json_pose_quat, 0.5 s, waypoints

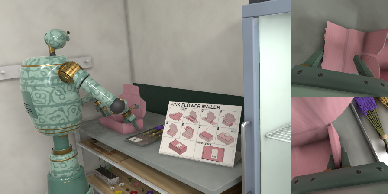R 478 -182 28, 48 -2 -88, -11 -99 -4, 10. L 481 197 43, 30 -31 -90, -18 -95 27, 87. Base. Camera -663 -1778 635, 60 77 -20, 77 -63 -9
{"right": {"position": [0.478, -0.182, 0.028], "rotation": [0.007, -0.967, 0.061, -0.247], "gripper": 0.010}, "left": {"position": [0.481, 0.197, 0.043], "rotation": [0.149, 0.972, -0.070, 0.165], "gripper": 0.087}, "base": [0.000, 0.000, 0.000]}

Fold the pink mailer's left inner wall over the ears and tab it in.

{"right": {"position": [0.479, -0.175, 0.025], "rotation": [-0.006, -0.966, 0.055, -0.251], "gripper": 0.008}, "left": {"position": [0.479, 0.160, 0.037], "rotation": [0.201, 0.963, -0.082, 0.160], "gripper": 0.062}}
